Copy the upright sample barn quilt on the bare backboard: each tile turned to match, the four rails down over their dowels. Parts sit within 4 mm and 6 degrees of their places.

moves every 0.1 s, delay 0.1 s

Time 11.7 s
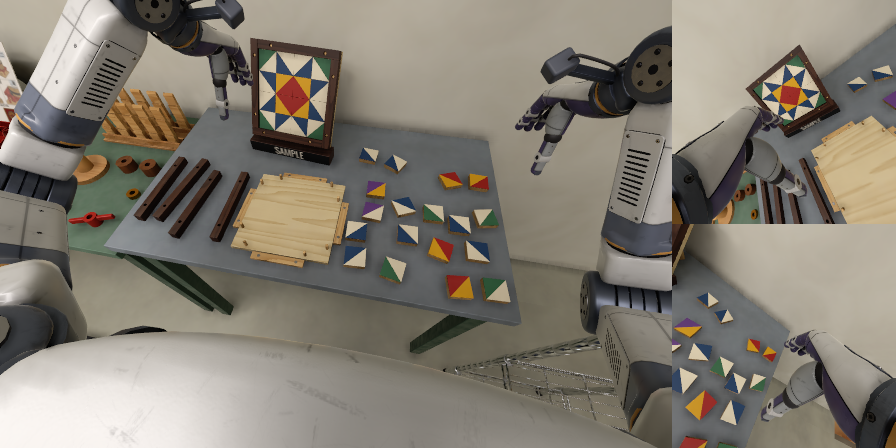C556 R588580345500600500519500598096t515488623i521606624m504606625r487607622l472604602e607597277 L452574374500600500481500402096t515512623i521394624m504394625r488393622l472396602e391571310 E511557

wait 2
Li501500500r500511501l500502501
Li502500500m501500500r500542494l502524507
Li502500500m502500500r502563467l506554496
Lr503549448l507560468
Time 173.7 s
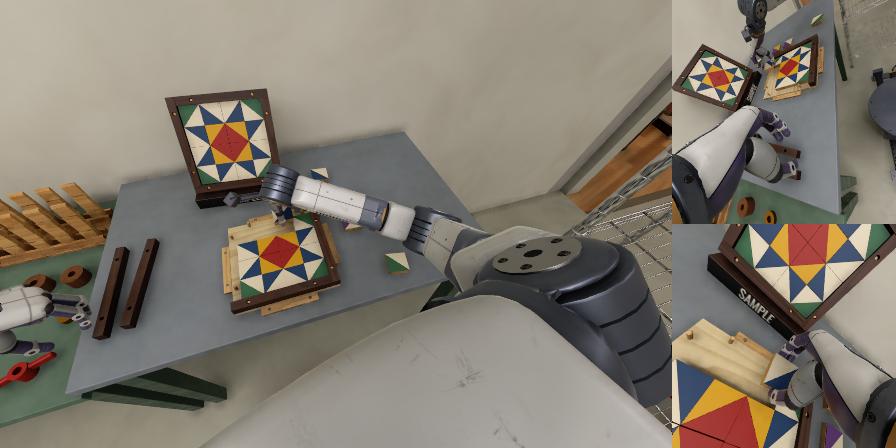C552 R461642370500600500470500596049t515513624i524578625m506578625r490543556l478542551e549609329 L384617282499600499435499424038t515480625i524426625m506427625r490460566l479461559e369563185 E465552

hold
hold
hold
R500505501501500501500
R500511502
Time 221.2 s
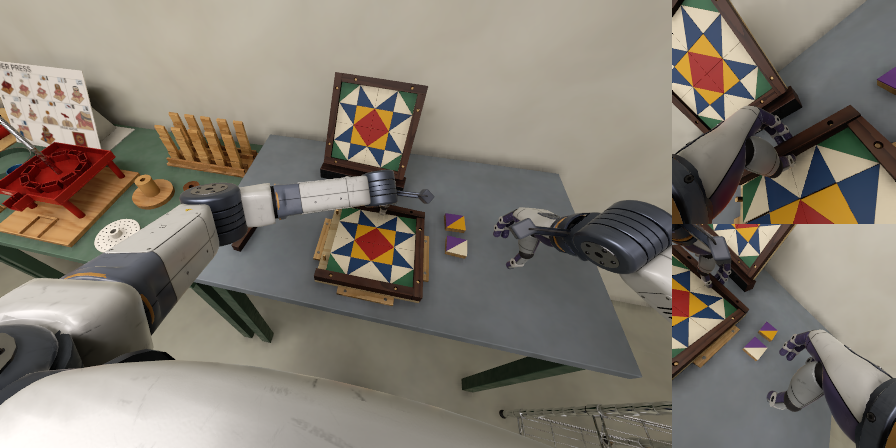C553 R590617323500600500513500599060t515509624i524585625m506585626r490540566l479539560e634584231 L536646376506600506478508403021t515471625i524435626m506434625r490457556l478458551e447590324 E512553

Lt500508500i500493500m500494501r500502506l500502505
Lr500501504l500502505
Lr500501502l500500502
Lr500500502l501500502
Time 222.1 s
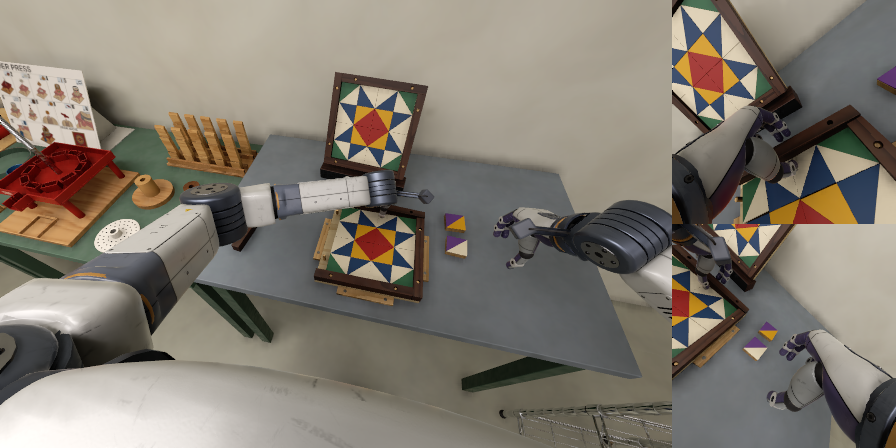C553 R590617323500600500513501599060t515509624i524585625m506585626r490540566l479539560e634583231 L535646375506600506478508403039t515480625i524426626m506427626r490459564l478461558e447590324 E512553

L487481503499500501500
L475484506497500502500r500501501
L467490508496500503500r500501501
L467495508497500503500
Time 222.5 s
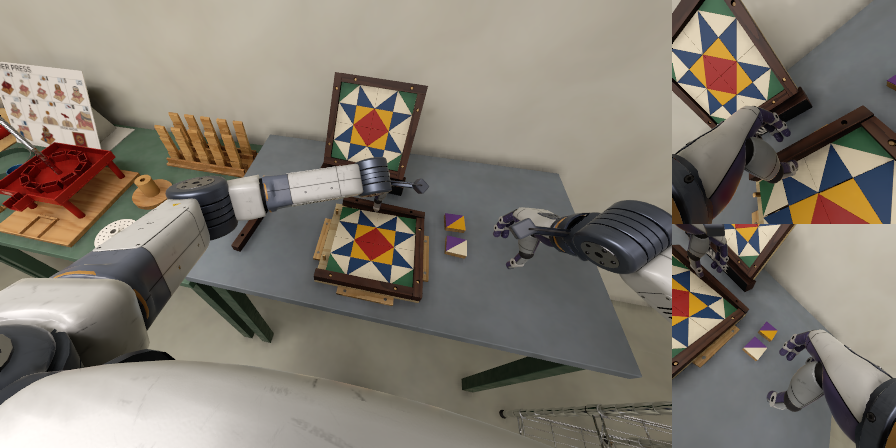C553 R590617323500600500513500599060t515509624i524585625m506585626r490540566l479539560e634583231 L529639377504600504478505403039t515480625i524426626m506427626r490460565l478461560e443588326 E512553

L472499507497500503500e480492501
L478500506497500503500
L487500504
hold
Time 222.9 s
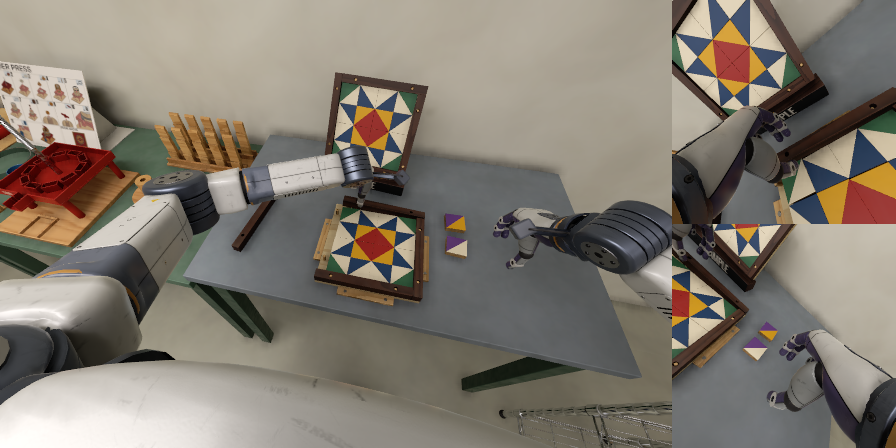C553 R590617323500600500513500599060t515509624i524585625m506585626r490540566l479539560e634584231 L519638379500600500478501402039t515480625i524426626m506427626r490460566l478461560e435585326 E512553

hold
hold
L500506499
L500512499
L500515499
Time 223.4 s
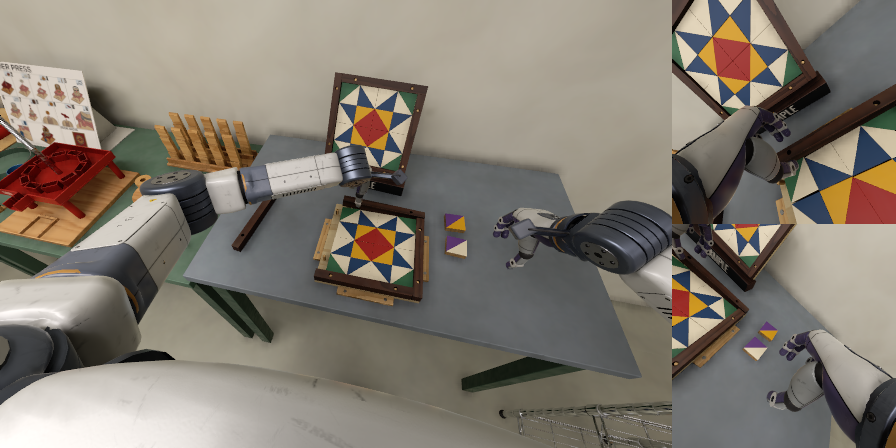C553 R590617323500600499513501599060t515509624i524585625m506585626r490540566l479539560e634584231 L518639380500600500478500402039t515480625i524426626m506427626r490460566l478461560e434585326 E512553

L500512500
L500509500
L500506500t500494500i500506500m500506500
L500504500
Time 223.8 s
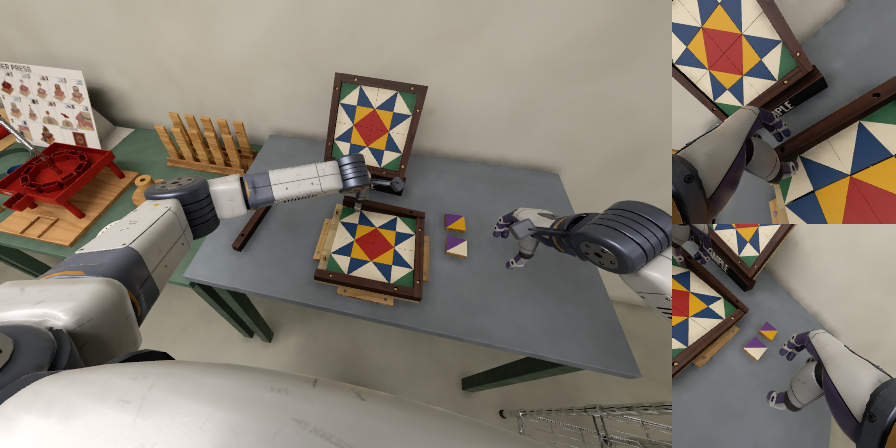C553 R590617323500600499513501599060t515509624i524585625m506585626r490540566l479539560e634584231 L518644379500600500478500402039t515480625i524426626m506427626r490460566l478461560e435587325 E512553

Lt500494500i500506500m500506500
L500501500t500495500i500506500m500506500
Lt500495500i500506500m500506500
Lt500495500i500506500m500502499
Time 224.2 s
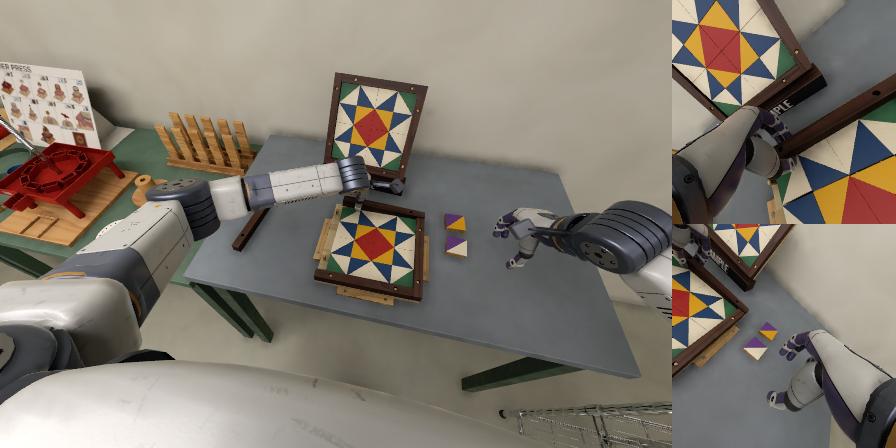C553 R590617323500600500513501599060t515509624i524585625m506585626r490540566l479539560e634584231 L518645379500600500478500402024t515473625i524434626m506434626r490460566l478461560e435588325 E512553

Lt500495500i500501500
Lt500498499i499504499m500504499
Lt501493498i499506498m500507498r500500499l501500498
L500501500t501489496i499509497m500509497r500500497
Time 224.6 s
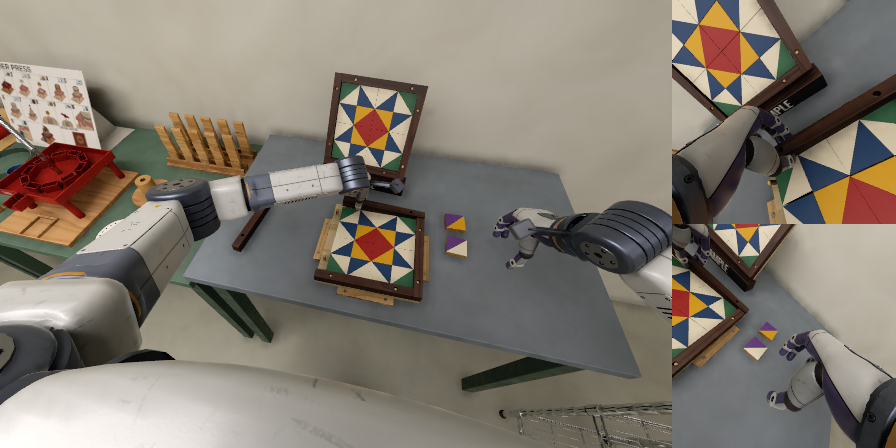C553 R590617323500600500513501599060t515509624i524585625m506585626r490540566l479539560e634584231 L518645379500600500478500402019t515470625i524436626m506435626r490460566l478461560e435588325 E512553

Lt501487496i499509497l501500497
Lr500500497
Lr500500497l501500497
Lr500500497
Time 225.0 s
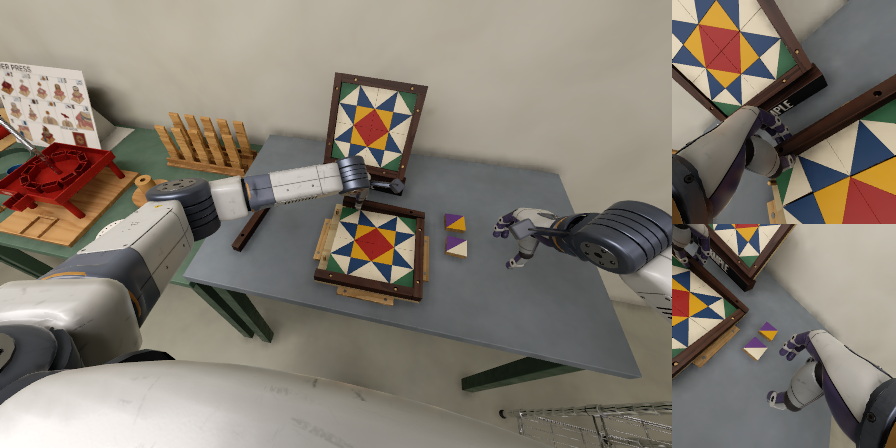C553 R590617323500600499513501599060t515509624i524585625m506585626r490540566l479539560e634584231 L518645380500600500478500402017t515469624i524437626m507437626r490460562l479461557e435588325 E512553

Lr500500497l500500498
Lr500500497l500500498
L500500499
L500500498499500500500r499499498l500499498
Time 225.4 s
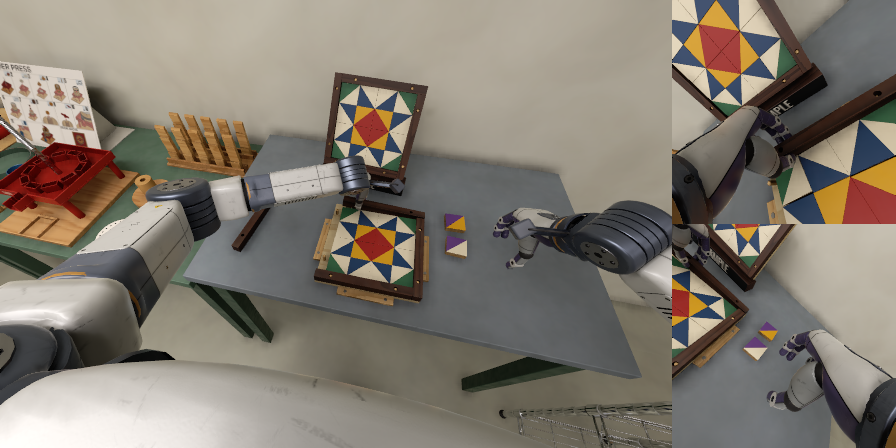C553 R590617323500600499513501599060t515509624i524585625m506585626r490540566l479539560e634584231 L518645379500600500478500402017t515469624i524437626m507437626r491460558l479461553e435588324 E512553

L500500497501500500500
L500499497504500499500
L500499498506500498500r500499499l500499499
L500500498505500498500
L500501499504500499500
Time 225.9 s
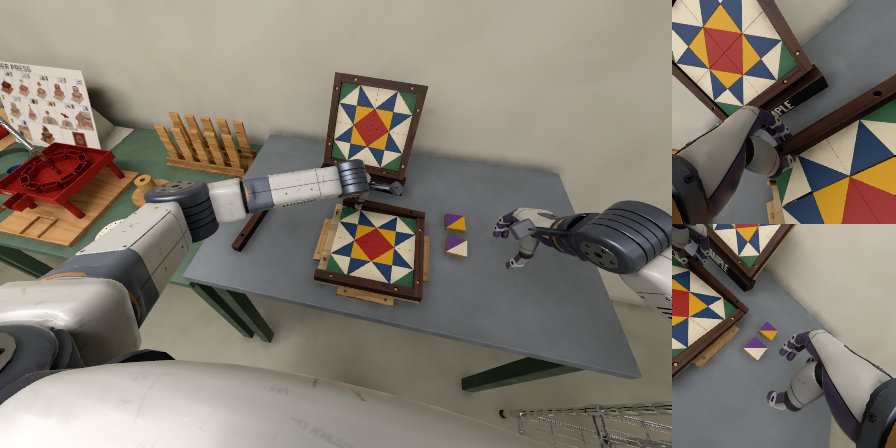C553 R590617322500600499513501599060t515509624i524585625m506585626r490540566l479539560e634584231 L518645379501600504478504402017t515469624i524437626m507437626r490459557l478459552e434589324 E512553

L500502500r500498499l500499499
L500503500
L500504500499500500500
L500505501497500501500
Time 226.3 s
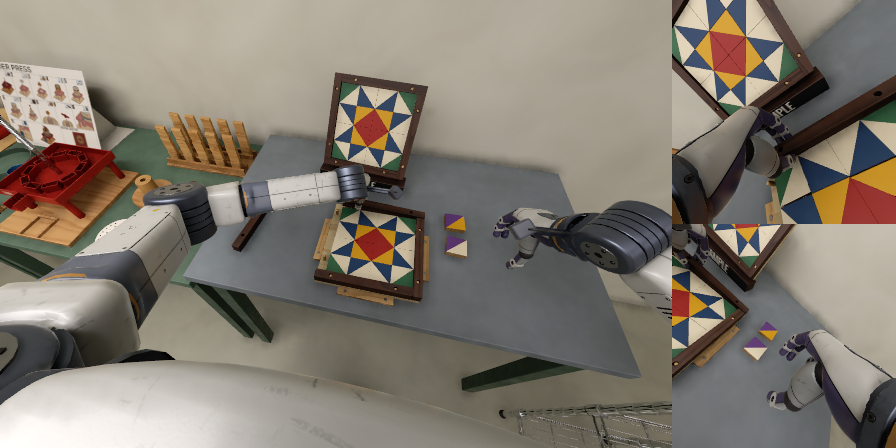C553 R590617323500600500513500599060t515509624i524585625m506585626r490540566l479539560e634584231 L518645379502600508478508403017t515469624i524437626m507437626r490457556l478458551e433590324 E512553

L501504501496500501500
L501504501495500501500
L500504500495501501500
L500504500495501501500
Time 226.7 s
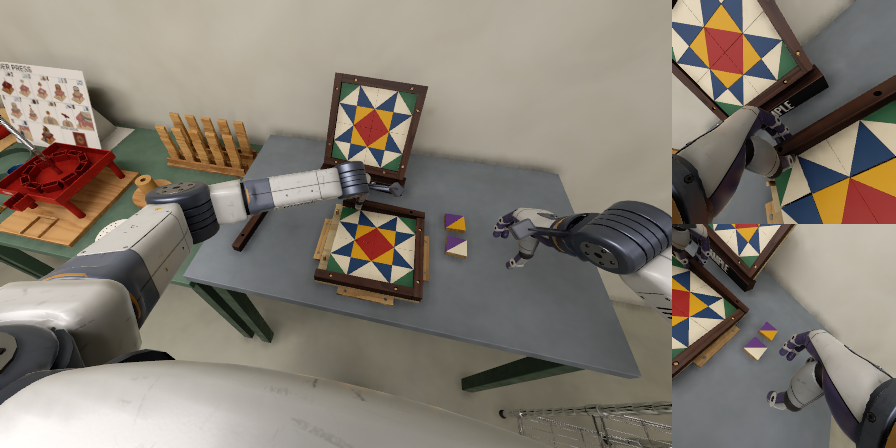C553 R590617323500600500513500599060t515509624i524585625m506585626r490540566l479539560e634584231 L518646380501600504479504402017t515469624i524437625m507437626r490457556l478458551e435589324 E512553

hold
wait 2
L500500500500500500500
hold
hold
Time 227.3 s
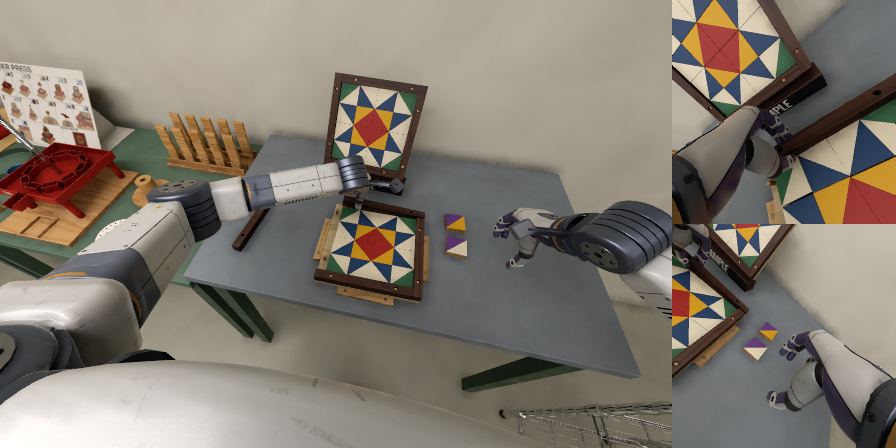C553 R590617323500600500513500599060t515509624i524585625m506585626r490540566l479539560e634584231 L518645380500600500478500402017t515469624i524437625m507437625r490457556l478458551e435588325 E512553

L500501500
L500500500
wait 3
L500502499t501491498i499506499m499505499
L500504499t500497500i500502500m500502500
Lt500501500i500499500m500499500
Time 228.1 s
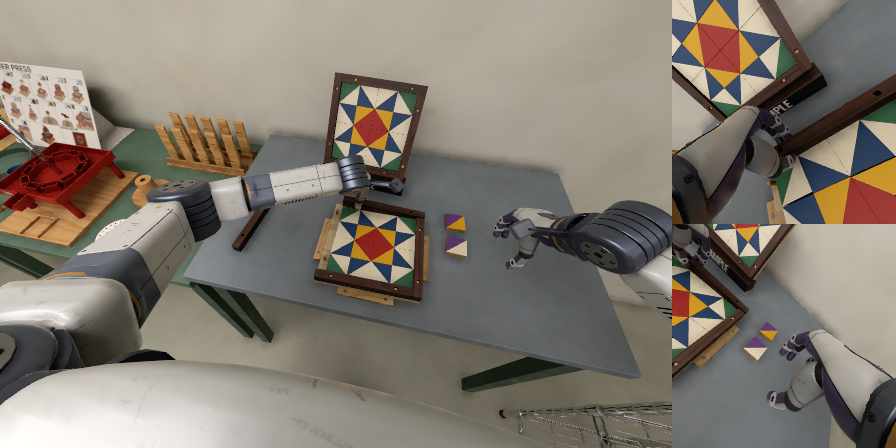C553 R590617323500600500513500599060t515509624i524585625m506585626r490540566l479539560e634584231 L518645380500600500478500402018t515470624i524437626m506437626r490457556l478458551e435588324 E512553

L500503499500499501500t500503500i500497500m500497500
L500496499t500505499i500494499m500494499
L500488500t500501500i500499500m500499500r500501502l500501501
L500484500t500507500i500493500m500493500r500500503l500500503
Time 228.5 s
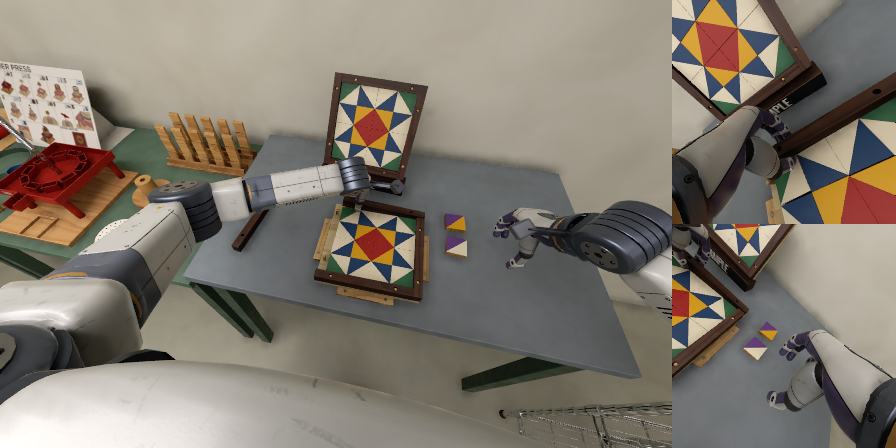C553 R590617322500600499513501599060t515509624i524585625m506585626r490540566l479539560e634584231 L518645379499600500479500402026t515473624i525432625m507432625r490457556l478458551e435589324 E512553

L500486500r500501503l501502504
L500491499r500502507l501503504
L500496500l501502504
Li499500499l500500503
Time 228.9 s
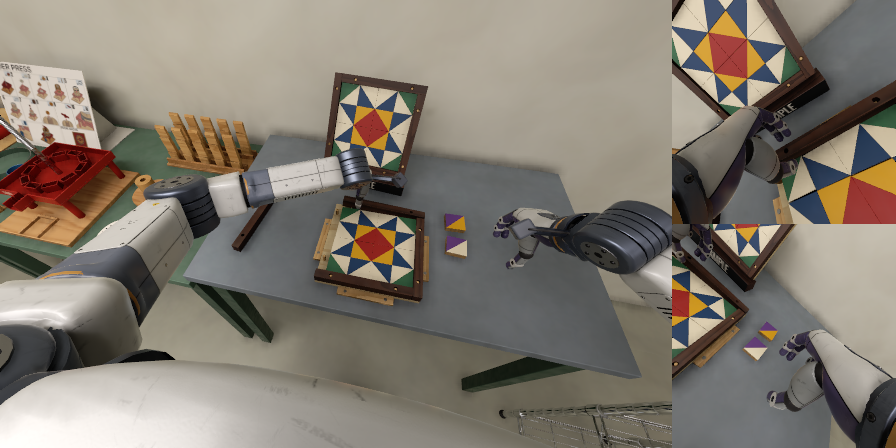C553 R590617323500600500513501599060t515509624i524585625m506585626r490540566l479539560e634584231 L518640379500600500479500402037t515479624i525427626m507427626r490460562l479461555e435587325 E512553

Lr500500502l500499503
Li499500500r500500502l500500502
L500501500
L500503501500501499500
L500506501
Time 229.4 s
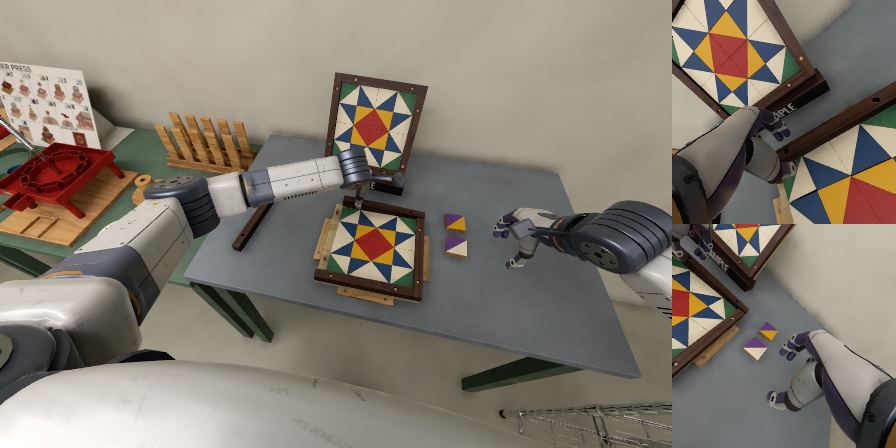C553 R590617323500600500513501599060t515509624i524585625m506585626r490540566l479539560e634584231 L518640379500600500479500402038t515479624i523427625m507426626r490460566l478461559e435587325 E512553

L499509501
L500509500
L500508500
L500505500t500496500i500505500m500506499
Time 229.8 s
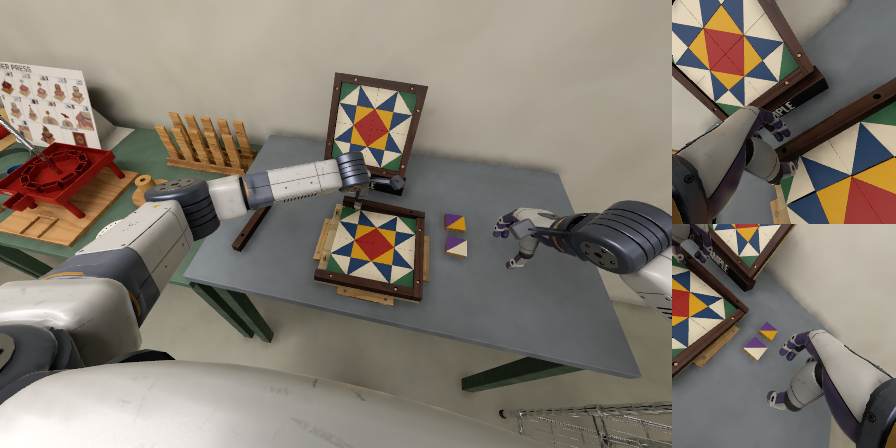C553 R590617323500600500513501599060t515509624i524585625m506585626r490540566l479539560e634584231 L518643379500600500478500402038t515479624i523427625m507426626r490460566l478461559e435588324 E512553

L500503500
Lt500496500i500505500m500506500
Lt500496500i500505500m500505500
Li500505500m500505500
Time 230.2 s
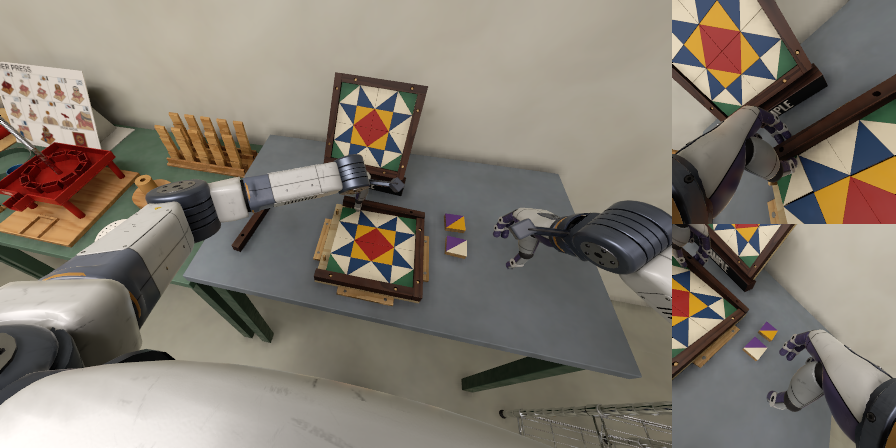C553 R590617323500600500513501599060t515509624i524585625m506585626r490540566l479539560e634584231 L518645379500600500478500402029t515476624i523432625m507432625r490460566l478461559e435589324 E512553

L500500500t500497500i500505500m500505500
Lt500496500i500505500m499500500
Lt500496500i501500500m500499500
Lt500496500i500499499
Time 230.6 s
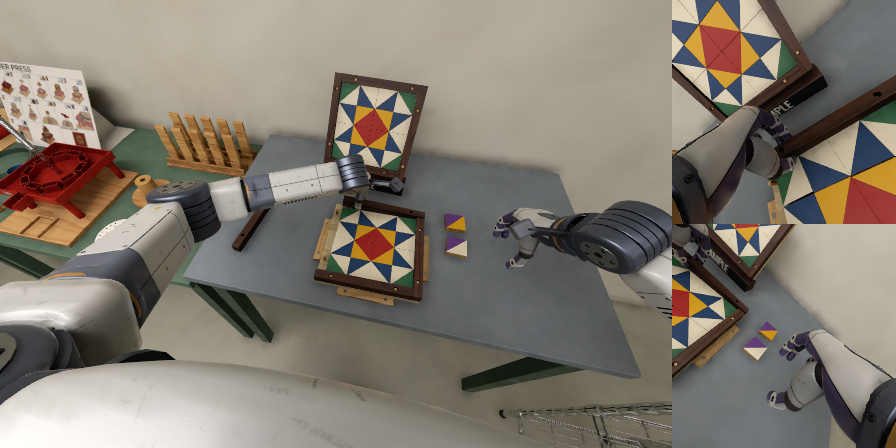C553 R590617323500600499513501599060t515509624i524585625m506585626r490540566l479539560e634584231 L518645380500600500478500402021t515472624i524436626m506436626r490460566l478461559e435589324 E512553

Lt500499499i500504499m500503499
Lt500495498i499508498m500506498r500500498l501500499
Lt501490497i499510498m499507497r500500497l501500497
Lt501488497
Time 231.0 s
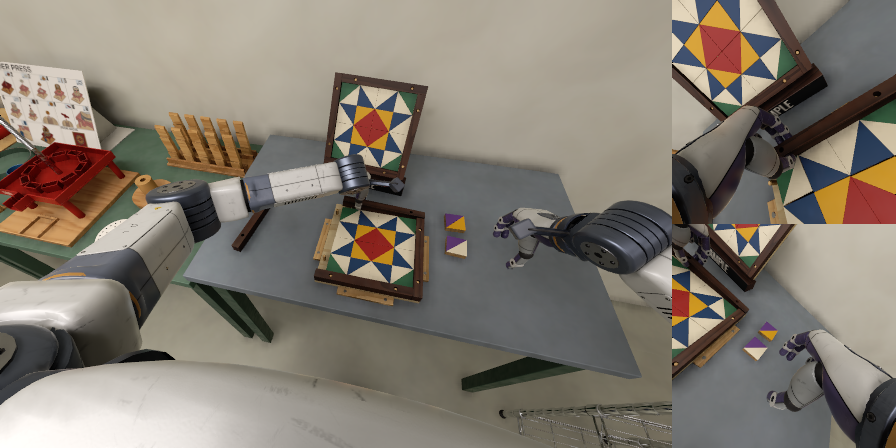C553 R590617323500600500513501599060t515509624i524585625m506585626r490540566l479539560e634584231 L518645380500600500478500402019t515470624i524436626m506436625r490460566l479461559e435589324 E512553

Lr500500497l501500497
Lr500500497
Lt501489497r500500497l500500498
L500500498r500500497l500500498
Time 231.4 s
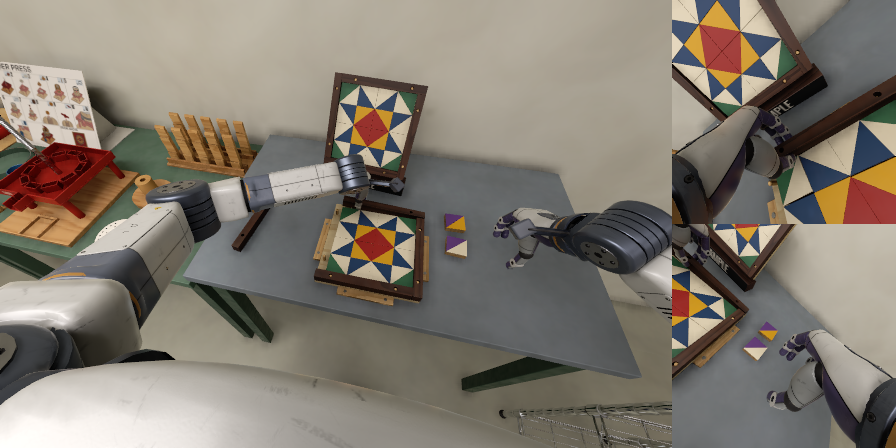C553 R590617323500600499513501599060t515509624i524585625m506585626r490540566l479539560e634584231 L518645380500600500478500402018t515469624i524437626m506437625r490460562l479461555e435589324 E512553

L500500498501500501500
L499500498503500500500r500499497l500499498
L500499498506500499500
L500500498506500499500
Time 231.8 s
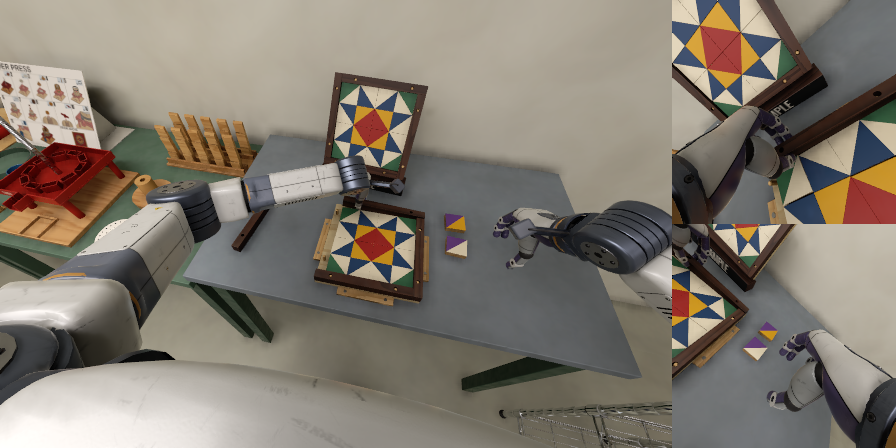C553 R590617322500600499513501599060t515509624i524585625m506585626r490540566l479539560e634584231 L518645379500600502478501402018t515469624i524437626m506437625r491460558l479460553e435589324 E512553

L500500499506500499500i498509497r499499499l500499499
L500501500
L500503500
L500504501499500500500r500498499l500499499
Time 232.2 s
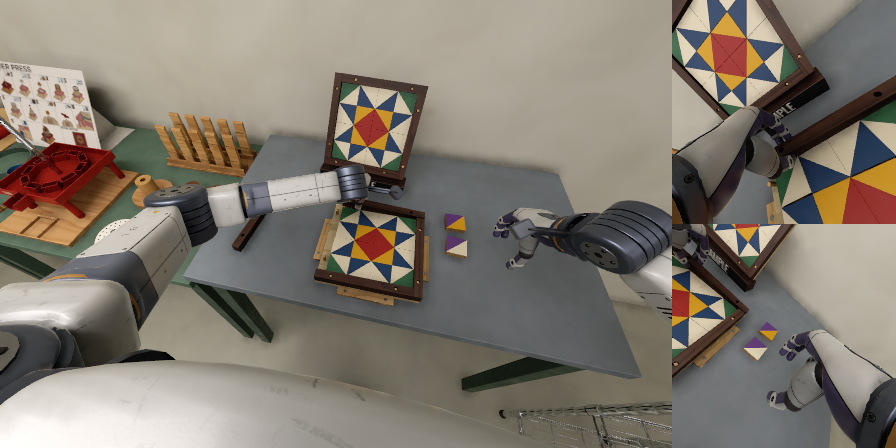C553 R590617323500600500513501599060t515509624i524585625m506585626r490540566l479539560e634584231 L518645379502600509478509403017t515469624i524437626m506437625r490459557l478459551e433590323 E512553

L500505501498500500500
L500505501497500501500
L500505500495500501500e503495503
L500505501495500501500
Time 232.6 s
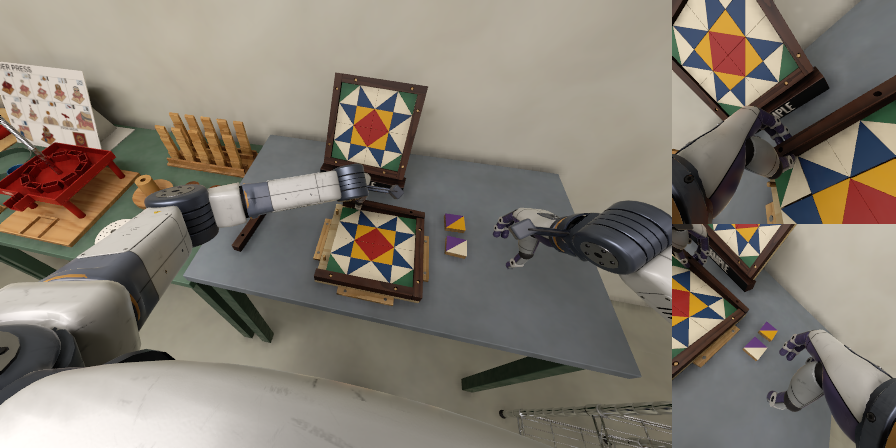C553 R590617323500600500513500599060t515509624i524585625m506585626r490540566l479539560e634584232 L518645380501600507478507403017t515469624i523437625m506437625r490457556l478458551e434590323 E512553

L500505500495500501500
hold
L500505500498500501500
Li499508498m501504499
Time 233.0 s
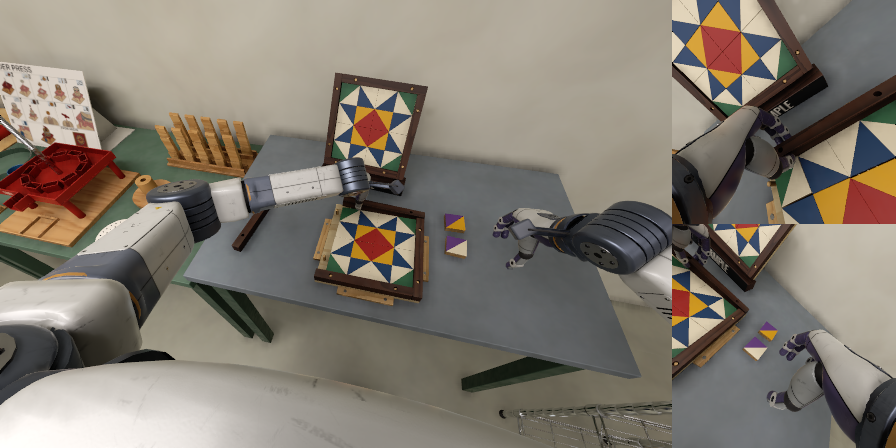C553 R590617323500600500513500599060t515509624i524585625m506585626r490540566l479539560e634584231 L518645380501600502478502402017t515470624i523438625m506437624r490457556l478458551e435589324 E512553

hold
hold
L500501501500500500500
hold
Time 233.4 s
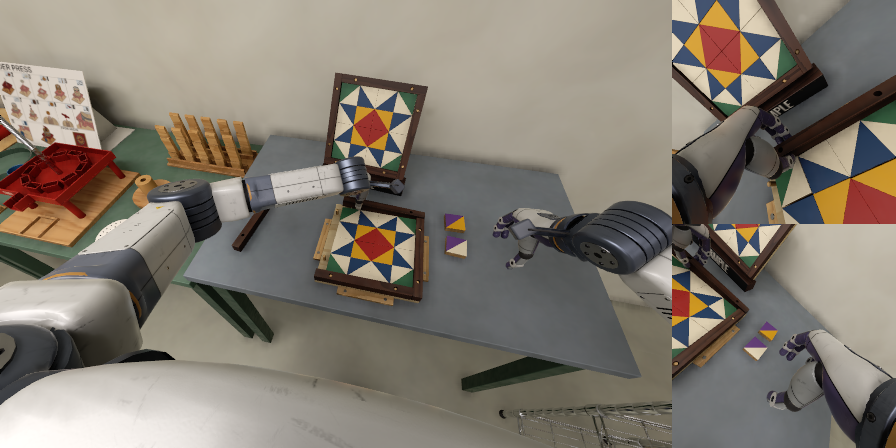C553 R590617323500600500513500599060t515509624i524585625m506585626r490540566l479539560e634584232 L518646380500600501478501402017t515470624i523438626m507437625r490457556l478458551e435588325 E512553

hold
L500501500
L500500500
hold
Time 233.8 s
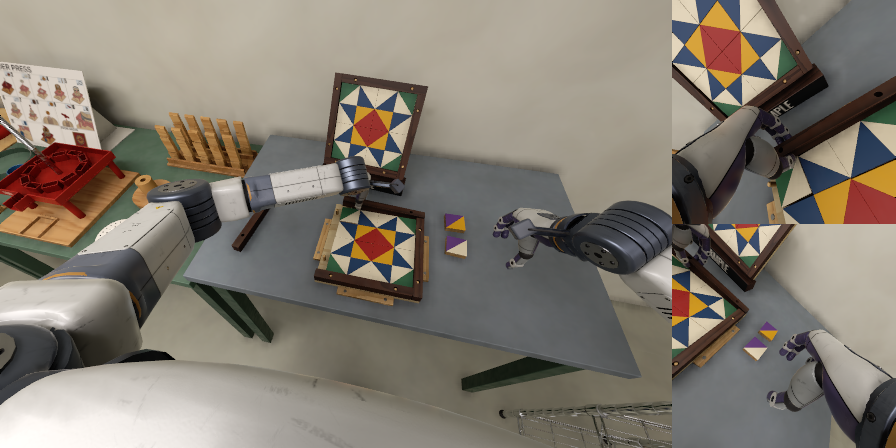C553 R590617323500600500513500599060t515509624i524585625m506585626r490540566l479539560e634584231 L518645380500600501478501402018t515470624i524438626m507437625r490457556l478458551e435588325 E512553

hold
hold
hold
L500503500499500500500t501494499i499504499m500502500
L500505499498501501500t499500500i500501500m500501500
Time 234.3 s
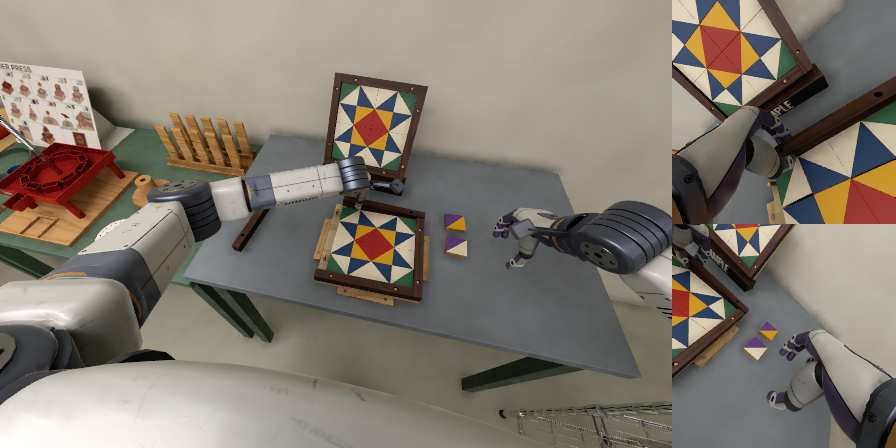C553 R590617323500600500513500599060t515509624i524585625m506585626r490540566l479539560e634584231 L518645380500600501478501402018t515470624i524438626m507437625r490457556l478458551e435588324 E512553

Lt500502500i500498500m500498500
Lt500504500i500496500m500496500
L500496499t500505500i500493500m500494500r500501502l500501501
L499488500t500502500i500497500m500498500
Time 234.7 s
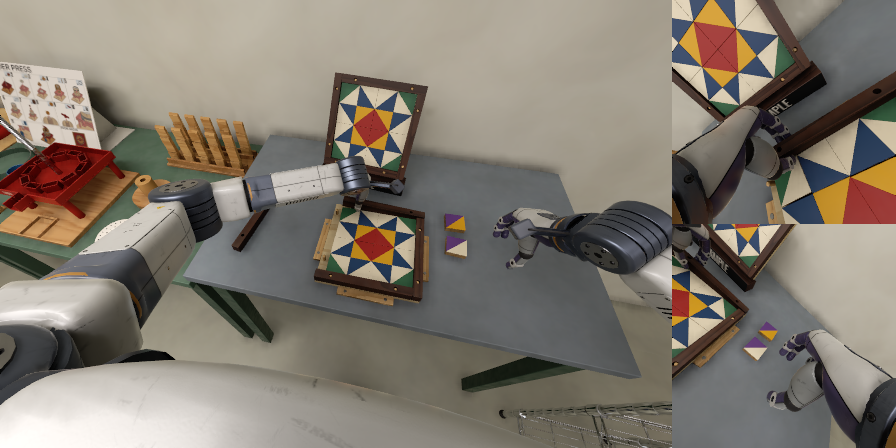C553 R590617323500600500513501599060t515509624i524585625m506585626r490540566l479539560e634584231 L518646380499600499478499403022t515472624i524435626m507435625r490457556l478458551e436589324 E512553

L499483499t500505500i500493500m500494500r500502506l501502505
L499486499m499495500r500501504l501501503
L500492499l501501506
L500496500r500500502
